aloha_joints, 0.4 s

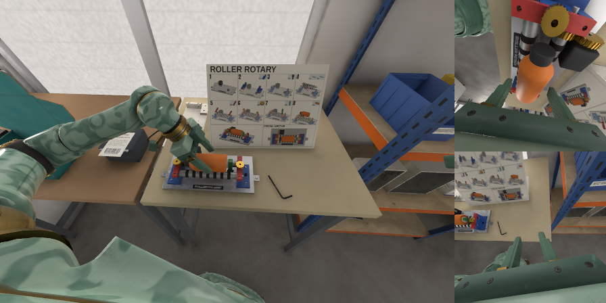R joints 120 80 -85 132 -111 89 -1, 432 -278 285, 50 28 -82, 49 -87 1, 34. L joints 48 60 -41 127 -124 89 136, 417 186 101, 16 -50 -85, 95 30 0, 72. Torso joints 305. Base. Head 20 49. Camera 152 27 487, 61 23 -76, 35 -94 0
[0.829, 1.044, -0.721, 2.221, -2.171, 1.561, 2.376, 0.66, 2.094, 1.403, -1.492, 2.310, -1.932, 1.545, -0.011, 0.31, 0.305, 0.000, 0.000, 0.000, 0.355, 0.860]

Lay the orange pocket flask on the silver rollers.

[1.013, 1.060, -0.657, 2.242, -2.068, 1.743, 2.375, 0.66, 2.094, 1.403, -1.492, 2.310, -1.932, 1.545, -0.011, 0.31, 0.305, 0.000, 0.000, 0.000, 0.353, 0.859]
